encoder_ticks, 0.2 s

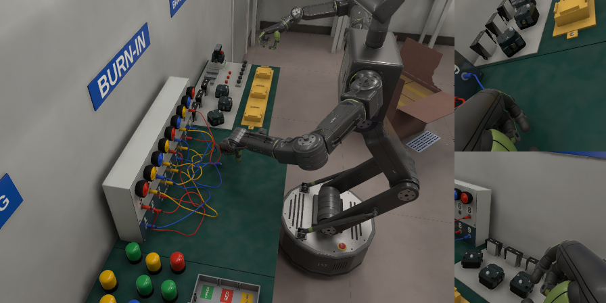R joints 41 96 -48 110 138 -31 -22, 440 -329 237, 13 55 -82, 92 24 31, 10, tips 18 29 106, 18 65 108, 7 43 74, -10 41 66, -21 39 59. L joints 73 61 -96 93 106 -38 -34, 476 243 28, -8 -6 -100, -59 81 0, 10, tips 18 -29 107, 17 -65 108, 6 -44 75, -10 -40 66, -22 -39 60. Torso joints 402. Base. Camera 283 1298 1030, 15 -72 -67, -98 -21 1
2515,3135,1497,3305,3619,1694,1798,10,18,29,106,18,65,108,7,43,74,-10,41,66,-21,39,59,2873,2738,958,3103,3256,1611,1662,10,18,-29,107,17,-65,108,6,-44,75,-10,-40,66,-22,-39,60,402,0,0,2048

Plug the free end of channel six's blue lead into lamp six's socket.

2516,3135,1496,3306,3620,1694,1797,10,18,29,106,17,65,108,7,43,74,-10,40,67,-21,39,59,2857,2714,984,3053,3301,1570,1547,10,18,-28,107,17,-65,108,6,-43,74,-10,-40,66,-21,-39,60,403,0,0,2048
